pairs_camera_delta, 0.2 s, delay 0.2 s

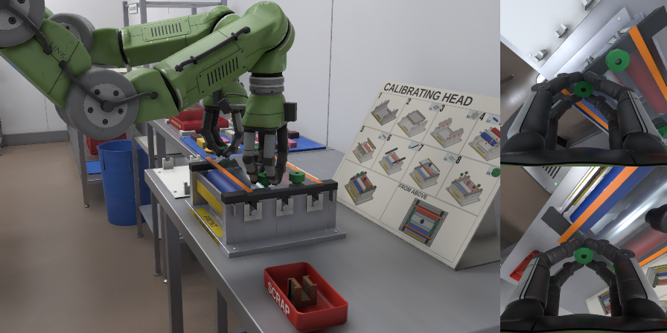R 29 17 915, 0 96 27, 36 -25 90, 2, tips 19 -9 146, 18 9 145, -18 10 146, -18 -6 145. L -52 -38 1112, 0 96 27, 93 10 -35, 1, tips 19 8 145, 18 -9 145, -18 -8 145, -18 9 145. Base. Camera 381, 0 -96 -27

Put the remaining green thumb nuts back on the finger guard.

R: position x=+0 y=+0 z=+1 rotation rx=+0.1 ry=+51.0 rz=+14.3 grip=+3 thumb thumb_x=+0 thumb_y=-1 thumb_z=+0 index index_x=+0 index_y=+2 index_z=+1 middle middle_x=+0 middle_y=+0 middle_z=+0 ring ring_x=+0 ring_y=-2 ring_z=+1 | L: position x=+0 y=+1 z=+1 rotation rx=+0.0 ry=+50.9 rz=+14.3 grip=-1 thumb thumb_x=+0 thumb_y=-3 thumb_z=-1 index index_x=+0 index_y=+7 index_z=-2 middle middle_x=+0 middle_y=+6 middle_z=-2 ring ring_x=+0 ring_y=-8 ring_z=-3 | base forward=+0 left=+0 turn_left=+0.0
